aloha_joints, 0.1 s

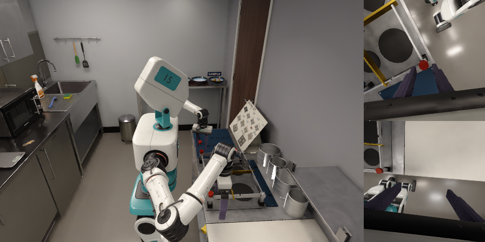R joints 114 74 -81 120 -67 113 -128, 330 -330 310, 0 0 -100, 0 -100 0, 128. L joints 85 82 -84 138 -90 91 -50, 300 312 144, 0 1 -100, -96 26 0, 45. Torso joints 399. Base. Camera 188 -986 1046, -2 88 -47, 100 2 -1
[1.481, 1.433, -1.462, 2.401, -1.571, 1.596, -0.871, 0.35, 1.983, 1.287, -1.418, 2.097, -1.171, 1.973, -2.239, 1.00, 0.399, 0.000, 0.000, 0.000]

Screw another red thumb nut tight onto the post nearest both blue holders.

[1.497, 1.461, -1.434, 2.386, -1.536, 1.624, -0.757, 0.41, 1.983, 1.286, -1.418, 2.097, -1.171, 1.973, -2.239, 1.00, 0.399, 0.000, 0.000, 0.000]
